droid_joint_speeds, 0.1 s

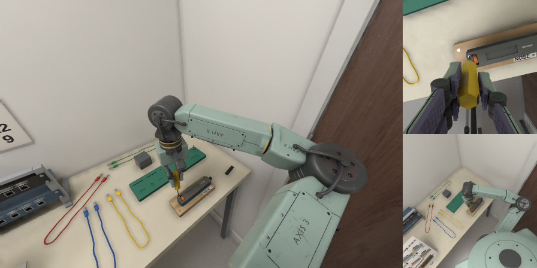R joints 73 104 -69 125 -67 99 -133, 584 -44 158, 0 0 -100, 16 -99 0, 20. Torso joints 619. Base. Camera 240 -26 566, 79 -25 -57, -30 -95 0

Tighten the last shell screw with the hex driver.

[0.18, 0.38, -0.19, 0.06, 0.19, -0.42, 1.92, 1.00, 0.015, 0.000, 0.000, 0.00]
